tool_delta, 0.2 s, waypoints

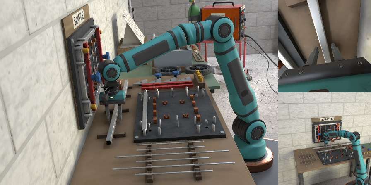R -165 632 1428, 0 100 0, -100 0 3, 42. Camera 663, -3 34 94, 100 8 0

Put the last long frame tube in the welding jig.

R500500500500500500460
